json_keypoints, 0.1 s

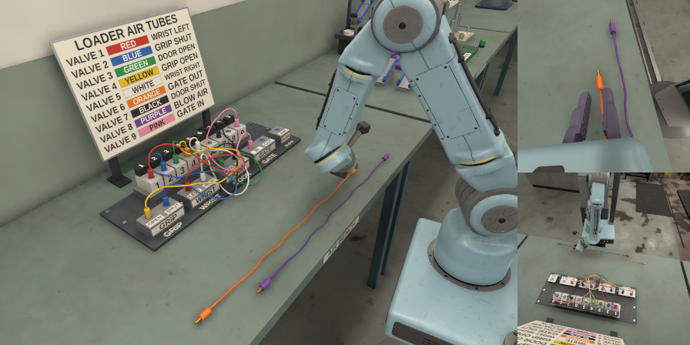R 372 -116 905, -11 -78 -61, -99 14 0, 19. Base. Camera 160 735 1472, 42 -71 -57, -87 -49 -3
{"arm": {"points": [385.0, -22.3, 978.2, 390.7, -118.9, 904.6, 352.4, -113.3, 904.5]}, "base": [0.0, 0.0, 0.000]}

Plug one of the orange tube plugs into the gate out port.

{"arm": {"points": [384.8, -26.8, 975.2, 390.5, -123.4, 901.6, 352.2, -117.8, 901.5]}, "base": [0.0, -0.1, 0.000]}
